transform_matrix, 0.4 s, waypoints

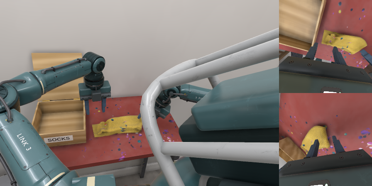R 509 1 47, 16 36 -92, -36 -84 -39, 45. L 500 216 119, -1 -1 -100, 17 -98 1, 50. Base. Camera -80 198 631, 79 -21 -58, -18 -98 11
right matrix: 0.918 -0.363 0.163 0.509 -0.397 -0.845 0.359 0.001 0.007 -0.394 -0.919 0.047; gripper: 0.045
left matrix: 0.985 0.173 -0.006 0.500 0.173 -0.985 -0.007 0.216 -0.007 0.005 -1.000 0.119; gripper: 0.050
base: 0.000 0.000 0.000

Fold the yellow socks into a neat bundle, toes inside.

right matrix: 0.917 -0.397 0.035 0.496 -0.399 -0.914 0.074 -0.128 0.003 -0.081 -0.997 0.114
left matrix: 0.992 0.123 -0.002 0.513 0.123 -0.992 -0.009 0.135 -0.003 0.009 -1.000 0.085
